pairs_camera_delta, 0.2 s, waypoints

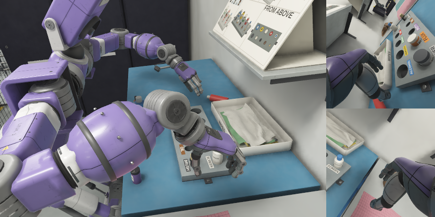R 122 143 552, 8 85 52, 98 -15 9, 63, tips 15 8 124, 21 86 125, 4 85 125, -12 86 122. L 143 -80 1056, 51 76 41, -38 -23 89, 60, tips 15 -9 125, 23 -84 126, 7 -84 125, -10 -40 66. Base. Camera 597, -8 -85 -52

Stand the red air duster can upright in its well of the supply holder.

R: position x=+0 y=+0 z=+0 thumb thumb_x=+0 thumb_y=+0 thumb_z=+0 index index_x=+0 index_y=+0 index_z=+0 middle middle_x=+0 middle_y=+0 middle_z=+0 ring ring_x=+0 ring_y=+0 ring_z=+0 | L: position x=+12 y=-5 z=+6 rotation rx=+2.0 ry=+7.1 rz=+0.6 grip=+1 thumb thumb_x=+0 thumb_y=+0 thumb_z=+0 index index_x=+0 index_y=+0 index_z=+0 middle middle_x=+0 middle_y=+0 middle_z=+0 ring ring_x=+0 ring_y=+0 ring_z=-1 | base forward=+0 left=+0 turn_left=+0.0
